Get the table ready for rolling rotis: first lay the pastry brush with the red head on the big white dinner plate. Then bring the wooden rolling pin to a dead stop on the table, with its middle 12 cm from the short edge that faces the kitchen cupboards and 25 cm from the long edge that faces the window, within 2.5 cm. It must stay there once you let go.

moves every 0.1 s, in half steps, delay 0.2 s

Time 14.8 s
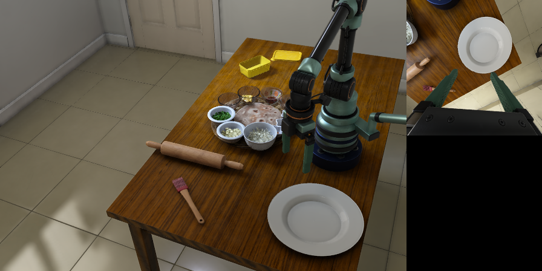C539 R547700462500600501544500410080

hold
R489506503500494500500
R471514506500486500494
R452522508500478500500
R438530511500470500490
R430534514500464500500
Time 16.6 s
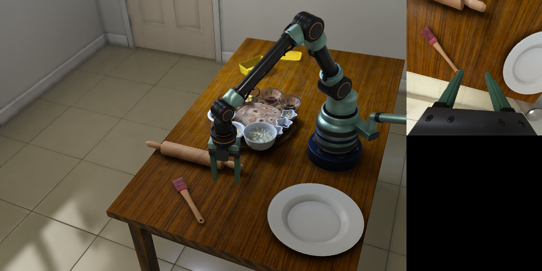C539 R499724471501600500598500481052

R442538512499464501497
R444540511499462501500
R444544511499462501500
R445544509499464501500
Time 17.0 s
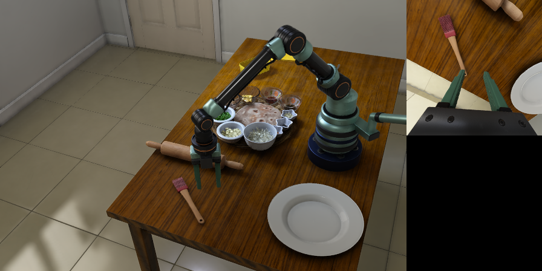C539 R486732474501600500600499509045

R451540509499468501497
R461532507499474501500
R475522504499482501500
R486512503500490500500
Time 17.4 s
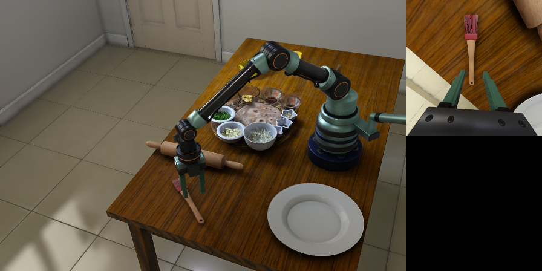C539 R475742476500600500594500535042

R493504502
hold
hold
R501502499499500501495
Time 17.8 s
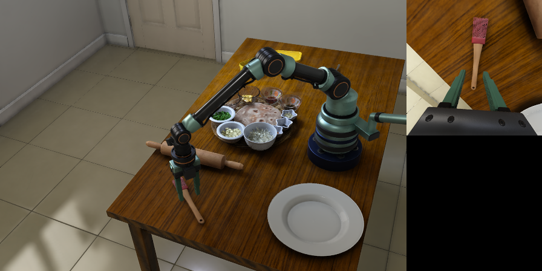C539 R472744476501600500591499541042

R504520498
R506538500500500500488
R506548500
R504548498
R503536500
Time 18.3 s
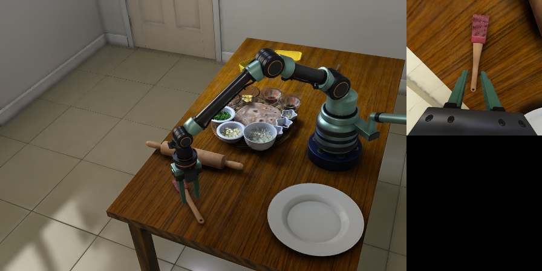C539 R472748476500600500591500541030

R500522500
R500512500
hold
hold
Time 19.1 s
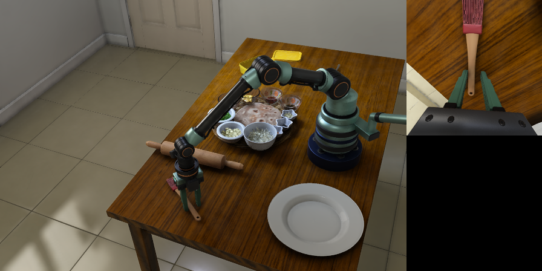C539 R473756476501600500591499541030

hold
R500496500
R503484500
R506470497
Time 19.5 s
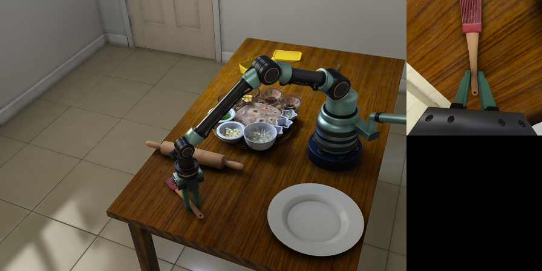C539 R473756476500600500591500541018

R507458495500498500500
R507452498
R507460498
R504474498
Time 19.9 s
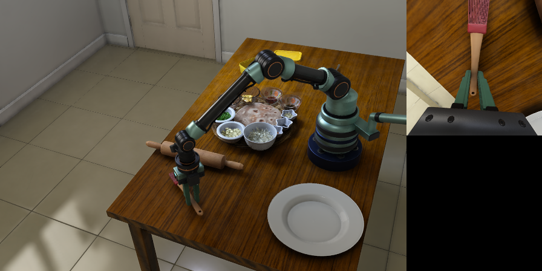C539 R474749476500600500591500542016

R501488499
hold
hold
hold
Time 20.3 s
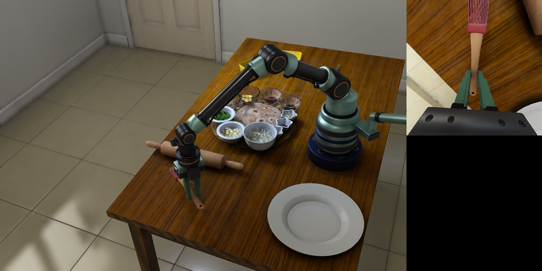C539 R475744475500600500591500542016

R517492494499506501500
R536482484499516501500
R557474473500524500500
R572472466500532500500
R580476463499536501500
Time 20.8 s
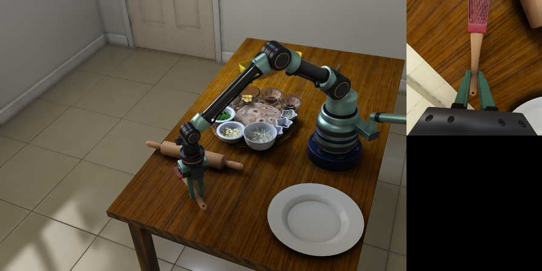C539 R479742474499600500593501537016

R585480461499536501500
R589486459497536500500
R590494458497536500500
R593500458499534499500
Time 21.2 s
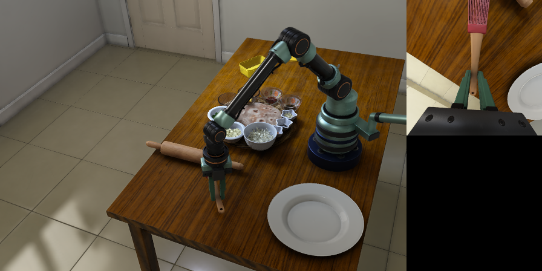C539 R496737466498600499599502511016

R594502456499534499500
R593504455497534500500
R594506453497532500500
R596506455497532497500
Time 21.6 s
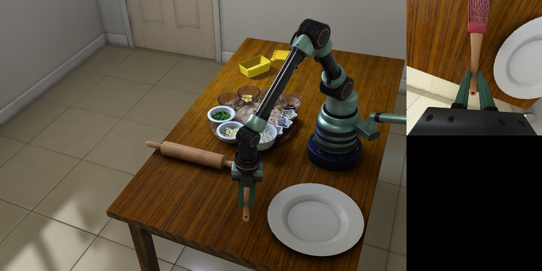C539 R516736456497600497599502485016

R593506458497530497500
R587510458496528499500
R583516460497526497500
R565530467499520499500
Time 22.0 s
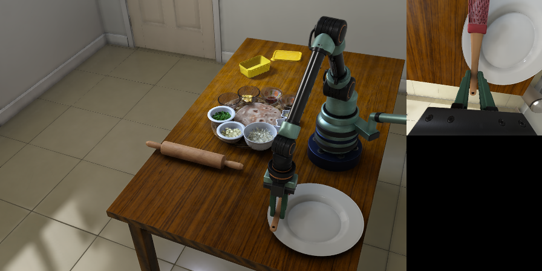C539 R537737447497600495592501461016

R546542477499514499500
R525542488
R510536495500502500500
R504528498
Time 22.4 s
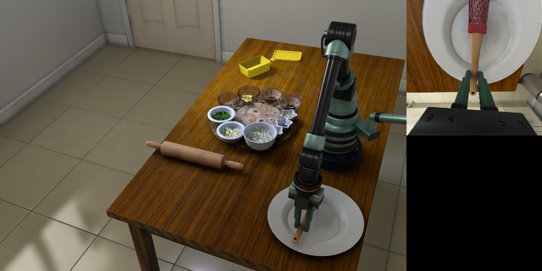C539 R551744440497600494585499447016

R500522500
R499512499
hold
hold
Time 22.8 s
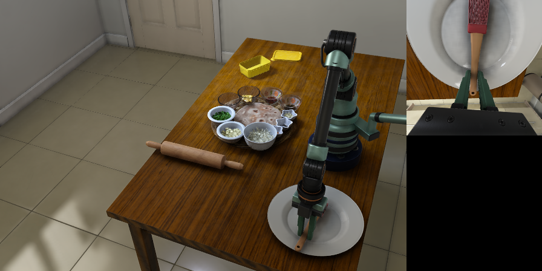C539 R552750439497600494584499446016

hold
R499502501
R500504500500500500516
hold
R501502501
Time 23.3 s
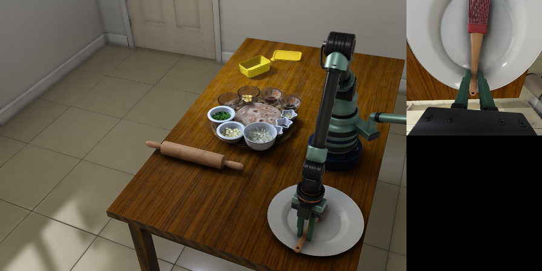C539 R552751439497600494584499446016

hold
R500496500
R500480503
R499460504
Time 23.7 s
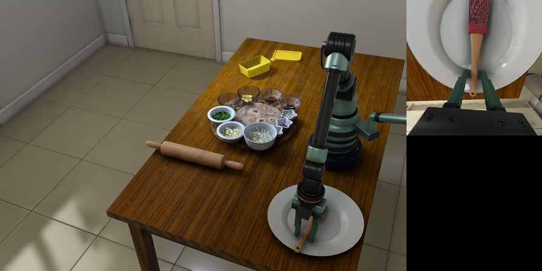C539 R552751439497600494584499446032

R491442516500506500500
R479432532500514500506
R458446551501522499500
R442470566501530499510
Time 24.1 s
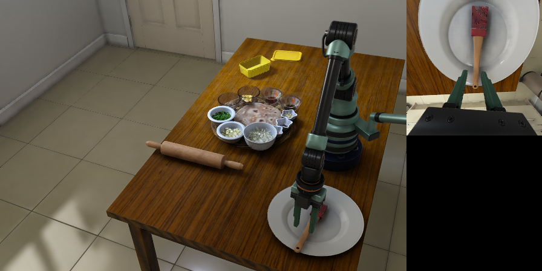C539 R551741442497600494583499444032

R435484574501534499500
R432490574501536499504
R434492572501538499500
R435494571501536499504
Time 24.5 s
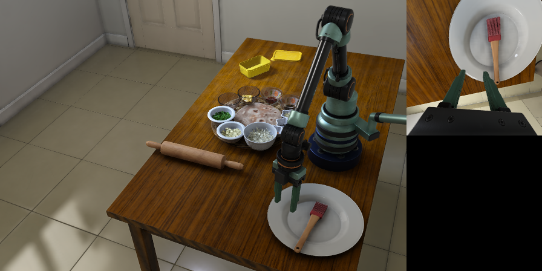C539 R538734456496600495567499426046

R437494572501536499500
R437496572501536499504
R435498571501536499500
R434500572501536499505
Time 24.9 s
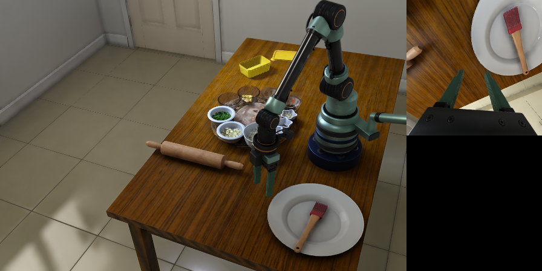C539 R525733472496600497544499410054

R434502572501536499500
R435504574501536499504
R432506574500536500500
R432508574500534500504
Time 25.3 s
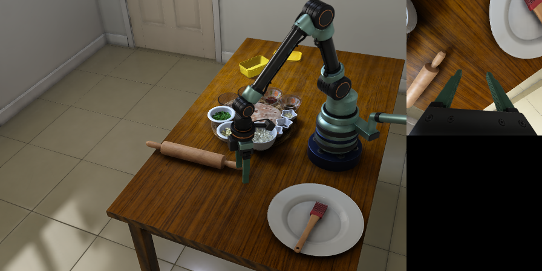C539 R511732487497600499518499402063

R434512572501532499500
R434514572501532499504
R437514572500530500500
R438514571500528500504
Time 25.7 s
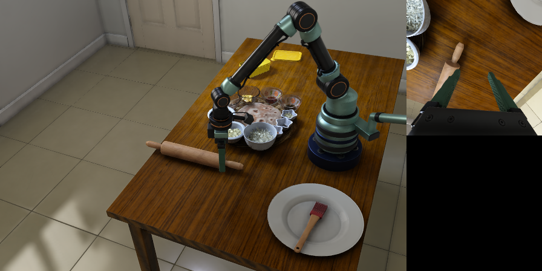C539 R497734503499600500492500400071

R436514569500526500500
R438514568500526500503
R445512563500522500500
R451512556500518500500
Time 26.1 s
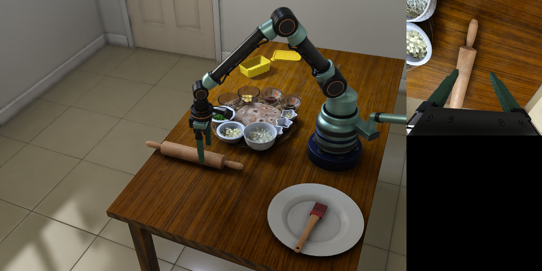C539 R483737519499600500471500404078

R463508540500514500500
R477504525500508500500
R488502513500504500500
hold
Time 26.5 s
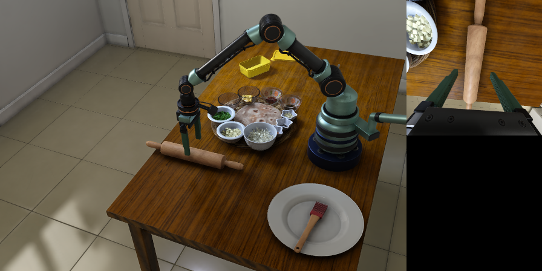C539 R474739530500600500459500409078

hold
hold
R501520499
R500542500500500500492
R501552501
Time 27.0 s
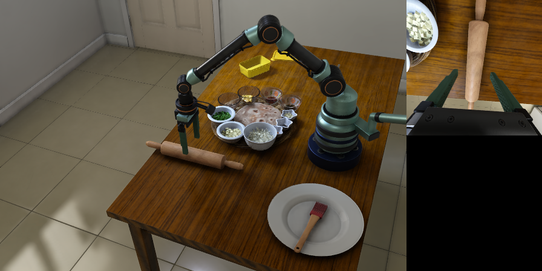C539 R473740531500600500458500409078

R501550501500500500485
R500542500
R500532500
R500518500
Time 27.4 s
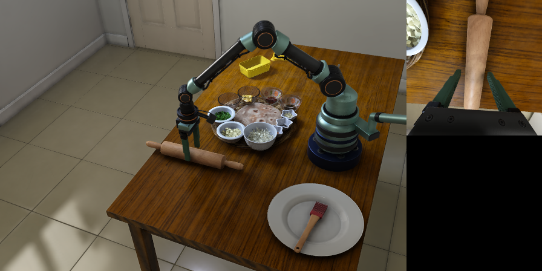C539 R473750531501600500458500409063

hold
hold
R500498500500500500460
R500498500500500500460
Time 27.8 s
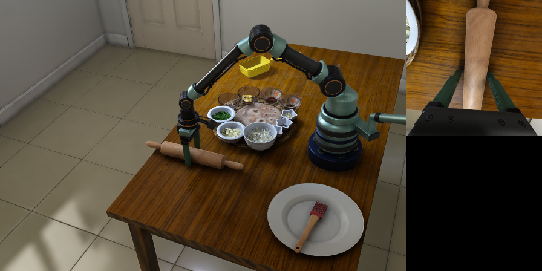C539 R473754531500600500458500409063

R500500500500500500460
R500500500500500500460
R500498500500500500490
R500486497500500500490
R500470494500500500490
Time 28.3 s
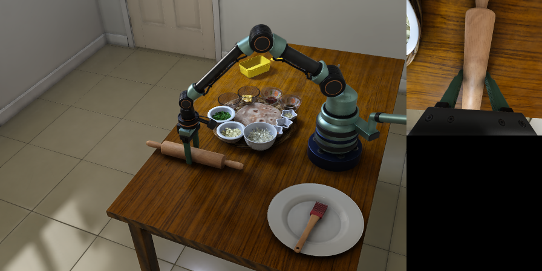C539 R473754531500600500458500409048

R498456490500498500500
R500450489
R500458492500498500500
R501472496
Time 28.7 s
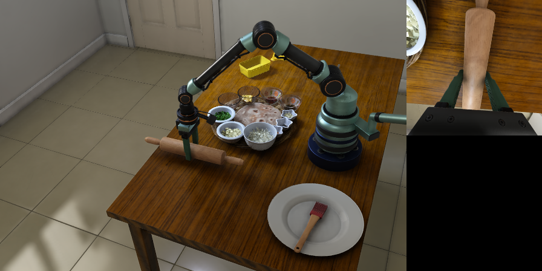C539 R473747529500600500459500409048

R501486499
hold
R500498500
hold
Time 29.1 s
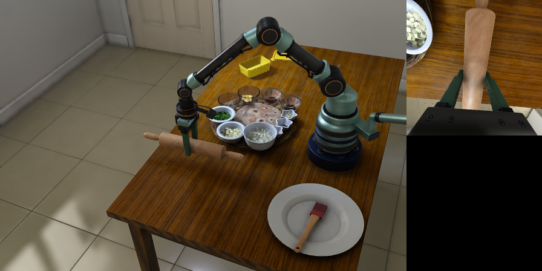C539 R473742528500600500460500409048

R500498497
R499498477
R500498456
R500498432
R499496415
R499496407
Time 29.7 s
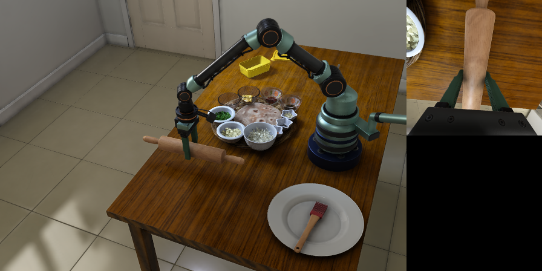C539 R473742522500600500460500409048

R500496405
R500496405
R499496407
R499498409499502501500
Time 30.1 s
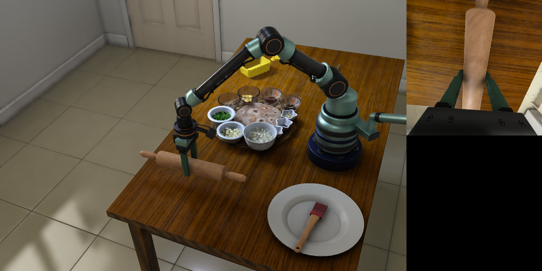C539 R473742501501600500460500409048

R501504414
R500522435500502500500
R500540456
R499546477
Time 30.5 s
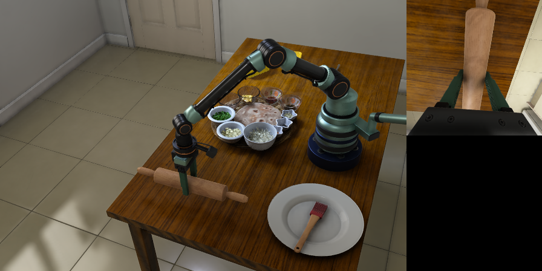C539 R473743482500600500459500409048

R500544494
R499532501
R499520501
R500508500
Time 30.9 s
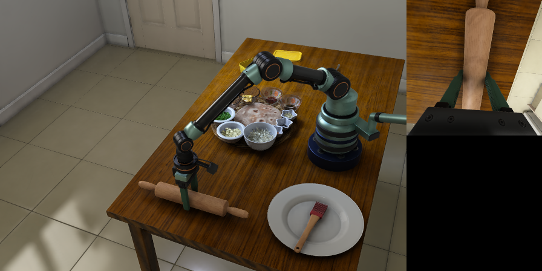C539 R473753477500600500458500409048

hold
hold
R501502501500500500513
hold
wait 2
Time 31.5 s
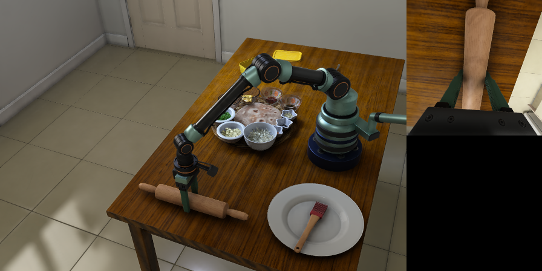C539 R472754477500600500458500409048

hold
hold
R500490500500500500511
R500474500
